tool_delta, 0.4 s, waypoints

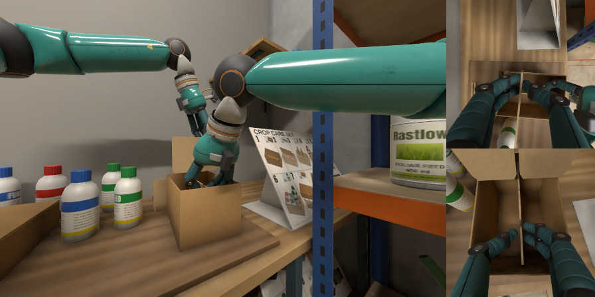R -40 95 339, -26 82 51, 89 -1 46, 8, tips 0 -13 145, 12 12 147, -12 12 147. L -44 -20 426, 32 93 21, 48 3 -88, 0, tips 0 9 145, 12 -6 147, -12 -7 146. Base. Head 23 0. Camera 198, 0 0 100, 100 0 0

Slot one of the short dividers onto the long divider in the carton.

R500500500500500500499t500500500i500500500m500500500 L476502560501500499500t500492496i500507497m500506498 B500500500
